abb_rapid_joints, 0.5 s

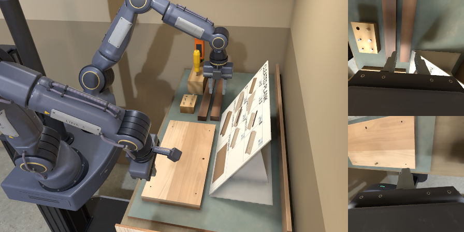R joints -13 11 -13 110 1 59 -1, 395 -186 166, 0 32 -95, 0 -95 -32, 0. L joints 4 32 -6 82 -19 64 89, 519 318 119, 0 0 -100, 100 0 0, 41. Torso joints 523. Base. Camera 617 -713 798, -21 76 -61, 97 23 -6
T_ROB_R: MoveAbsJ [-12.8,11.1,-13.5,109.7,1.1,59.4,-0.8], vmax, fine, tool0;
T_ROB_R: g_MoveTo 0.0;
T_ROB_L: MoveAbsJ [4.2,31.6,-5.8,82.5,-18.7,63.9,88.7], vmax, fine, tool0;
T_ROB_L: g_MoveTo 41.2;
Set_torso [522.9];
Set_base [0.0,0.0,0.0];

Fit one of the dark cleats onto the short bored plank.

T_ROB_R: g_MoveTo 1.2;
T_ROB_L: MoveAbsJ [16.3,36.4,-7.3,75.8,-16.2,61.2,75.5], vmax, fine, tool0;
Set_base [0.0,-0.1,0.0];
